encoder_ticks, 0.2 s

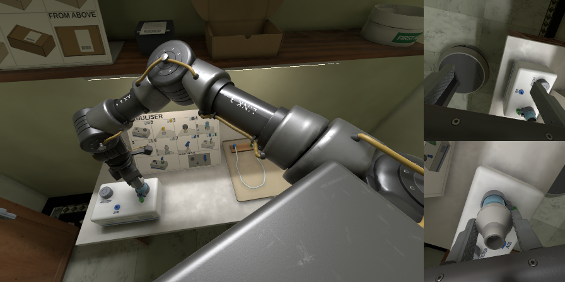R joints 97 -13 -119 77 -61 13 -101, 501 58 187, 0 0 -100, -98 -21 0, 48. L joints 123 53 -123 128 -74 12 -134, 418 355 322, 0 0 -100, 91 -43 0, 110. Torso joints 857. Base. Head -31 50. Camera 116 -39 749, 55 -33 -77, -51 -86 0
3151,1902,693,2922,1353,2201,900,48,3443,2651,653,3500,1209,2181,519,110,857,0,0,2048,1696,2618

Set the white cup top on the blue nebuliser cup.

3147,1901,690,2917,1355,2200,896,40,3443,2651,653,3500,1209,2181,519,110,857,0,0,2048,1696,2618
